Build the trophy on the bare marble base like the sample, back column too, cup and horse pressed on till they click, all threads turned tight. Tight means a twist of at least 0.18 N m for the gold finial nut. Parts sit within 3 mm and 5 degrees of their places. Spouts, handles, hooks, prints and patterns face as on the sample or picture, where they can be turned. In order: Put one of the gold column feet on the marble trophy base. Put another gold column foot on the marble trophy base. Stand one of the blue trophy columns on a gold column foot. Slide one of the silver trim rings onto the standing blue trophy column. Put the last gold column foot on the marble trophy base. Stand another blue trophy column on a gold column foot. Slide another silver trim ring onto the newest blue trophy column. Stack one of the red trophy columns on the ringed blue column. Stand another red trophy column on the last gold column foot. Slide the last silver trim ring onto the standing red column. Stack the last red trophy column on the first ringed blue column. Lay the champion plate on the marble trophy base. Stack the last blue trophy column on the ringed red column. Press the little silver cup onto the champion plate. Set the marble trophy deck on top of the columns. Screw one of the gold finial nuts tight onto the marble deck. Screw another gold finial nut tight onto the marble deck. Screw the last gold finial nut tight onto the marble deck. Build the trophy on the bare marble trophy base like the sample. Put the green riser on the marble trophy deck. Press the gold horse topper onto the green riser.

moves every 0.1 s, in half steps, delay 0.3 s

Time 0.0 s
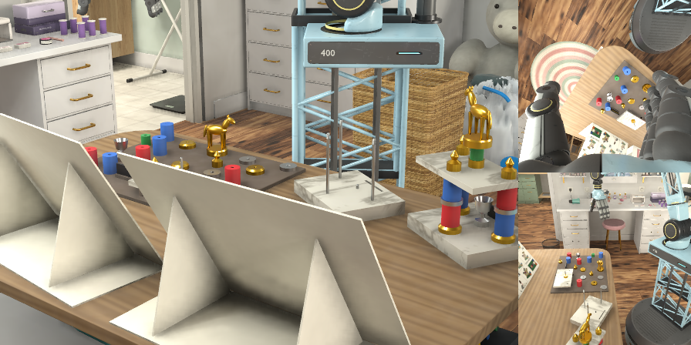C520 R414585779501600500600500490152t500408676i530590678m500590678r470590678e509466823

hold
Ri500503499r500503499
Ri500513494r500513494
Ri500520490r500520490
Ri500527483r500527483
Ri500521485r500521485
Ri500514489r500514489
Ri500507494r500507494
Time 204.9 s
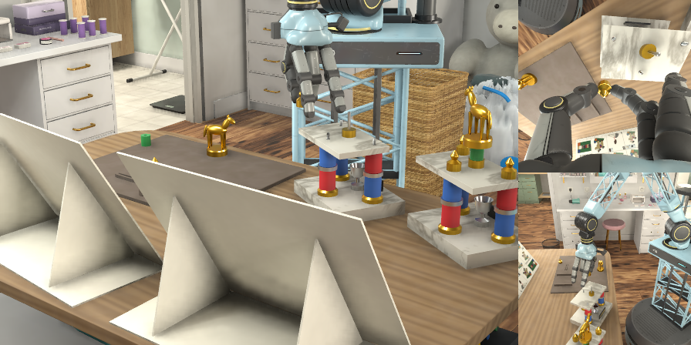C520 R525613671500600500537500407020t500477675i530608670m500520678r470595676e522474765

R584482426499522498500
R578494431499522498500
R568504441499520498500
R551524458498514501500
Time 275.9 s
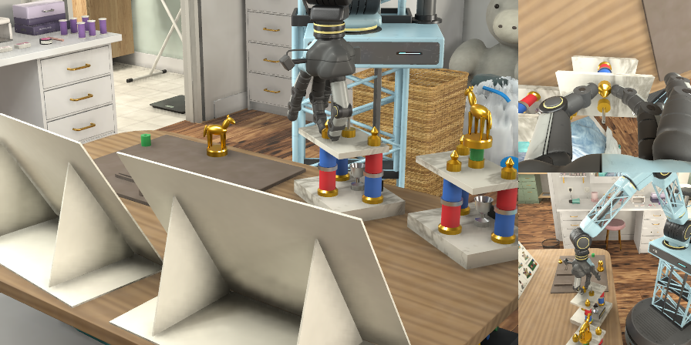C520 R535626656500600501470499595021t500477675i530606671m500521678r470608670e562483741

R500500500498460501500m500501500e478496506
R500500500498422501500t500498500m500501500
R498500501500402500500m500501500
R500500500501398502500t500501501i500514489m500498500r500518486
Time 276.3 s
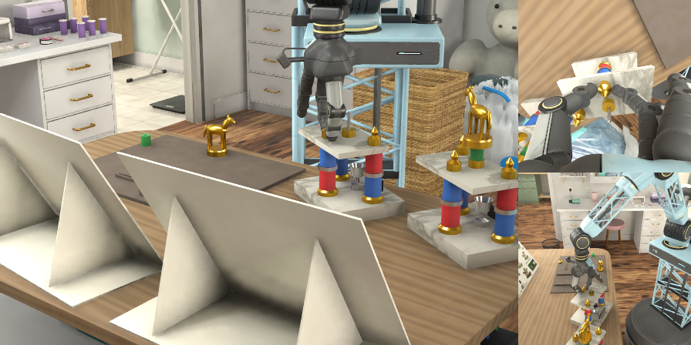C520 R535626656500600501482499598024t500475675i530610668m500523678r470607671e563483741

R500500500501398502500t500504501m500495500
R500500500500404500500t500504500
R500500500499436498500t500505500m500500499
R500500500500470500500t500502500m500497499
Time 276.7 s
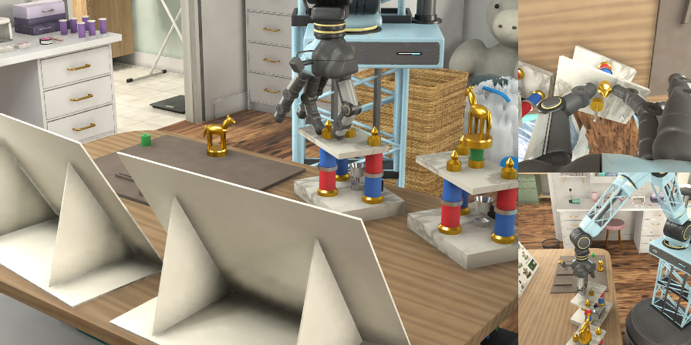C520 R535626656500600501427499569027t500474676i530614666m500524678r470610669e556482742

Rt500505498i500499501m500490497r500499501
R501500502500506500500t500509496i500495504m500483494r500494505
R500500503499542498500t500512495i500492507m500480492r500490508e507500499
R501498502499578498500i500493506m500481493
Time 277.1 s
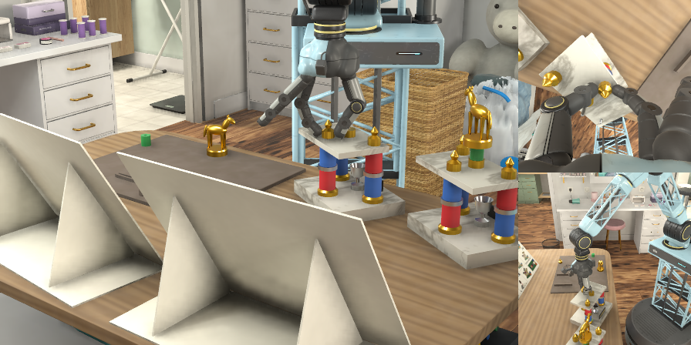C520 R535626655500600500404500528023t500477676i530624657m500523679r470625657e551482743

R500498500502598499500i500492506r500492506
R500498500502602499500i500491506r500492505
R501498502500602500500i500493505r500492505
R501498502498596501500t500508497i500496503m500486495r500495503
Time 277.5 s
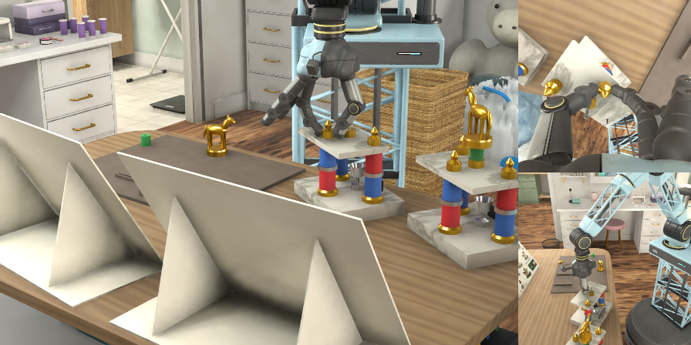C520 R535626656500600500410500544020t500478676i530619662m500521678r470617663e553482743

R503498500500564500500t500503499i500501499m500495499r500502499
R500498500500530500500t500500499i500504497m500501500r500505497
R500498500t500499500r500505497
R500498500500494500500m500501500
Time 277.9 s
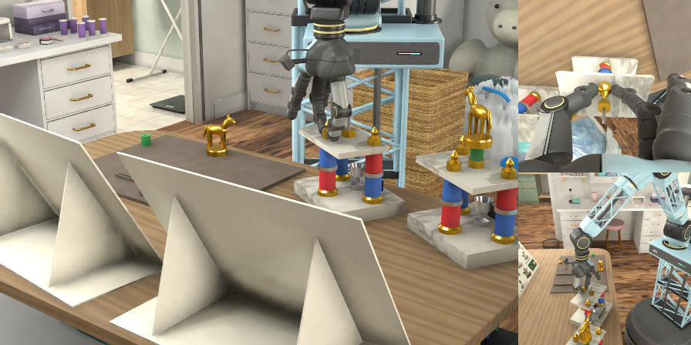C520 R535626656500600500470500595020t500478676i530610669m500520678r470608669e562483741

R500500500500458500500t500499500
R498500501500422500500t500497500m500503500e463494506
R498500501500402500500t500496500
R500500500500398500500t500501500i500511491m500499499r500512490
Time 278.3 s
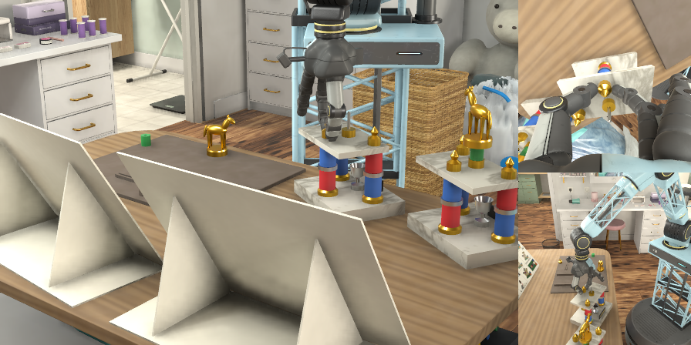C520 R535626656500600501482499598023t500476676i530613666m500522678r470613667e564483741

R500500500500398500500t500505500m500499500
R500500500500404500500t500505500i500509492r500509492
R498500501500436500500t500505500
R500500500500470500500t500502499i500501499m500496499r500501500
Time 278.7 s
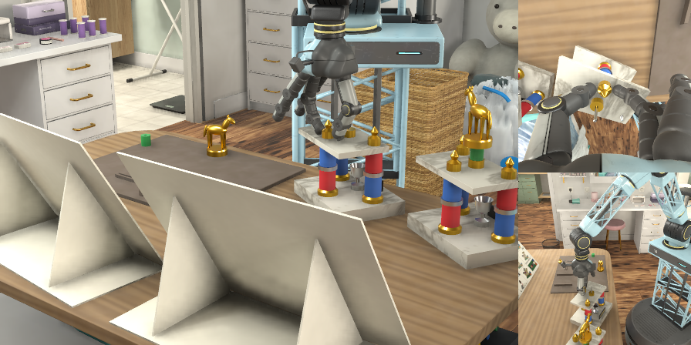C520 R535626656500600501427500569028t500473676i530616665m500524678r470616665e556482742

Rt500506498i500496504m500489497r500497503
Rt500509496i500493506m500483494r500493506
Rt500510496i500493506m500483493r500493506
Rt500512496i500492506m500483494r500492506
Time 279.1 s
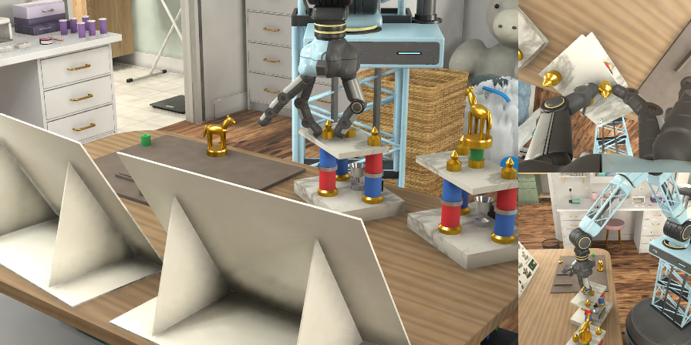C520 R535626655500600501404500528023t500477676i530624657m500524678r470624657e551482743

Ri500492506r500492506
Ri500492506r500492506
Ri500492505r500492505
Ri500492505r500492505
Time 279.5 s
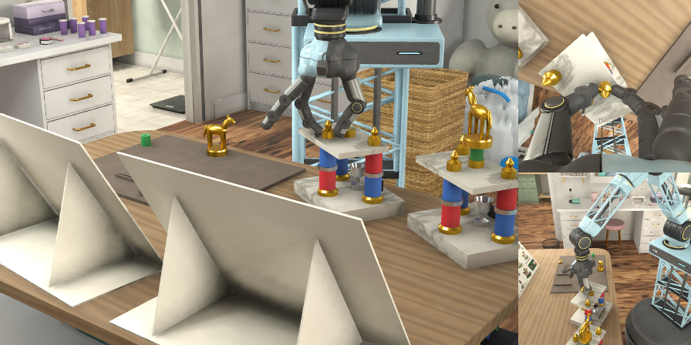C520 R535626656500600501404500526020t500478675i530618663m500521678r470618662e551482743

R498498501500506500500i500493504r500492505
R500498500500540500500i500493504r500492505e507500499
R500498500500578500500
R500498500500598500500i500495502
